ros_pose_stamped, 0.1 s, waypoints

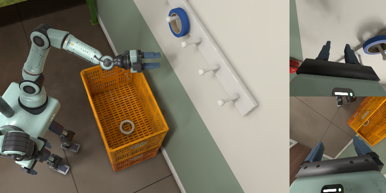R 286 -174 1257, 0 0 -100, 0 100 0, 94. L 558 392 1293, 90 43 3, -16 28 94, 46. Camera 664 -239 2237, -9 42 -90, 94 35 6
right_pose: {position: {x: 0.2855, y: -0.1739, z: 1.2575}, orientation: {x: 0.000, y: 1.000, z: 0.001, w: 0.000}}
right_gripper: {position: 0.0940}
left_pose: {position: {x: 0.5580, y: 0.3917, z: 1.2927}, orientation: {x: 0.271, y: 0.643, z: 0.533, w: 0.478}}
left_gripper: {position: 0.0460}

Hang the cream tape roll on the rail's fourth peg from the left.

right_pose: {position: {x: 0.2860, y: -0.1730, z: 1.2574}, orientation: {x: 0.000, y: 1.000, z: 0.001, w: 0.000}}
left_pose: {position: {x: 0.5606, y: 0.3753, z: 1.1941}, orientation: {x: 0.337, y: 0.699, z: 0.444, w: 0.449}}
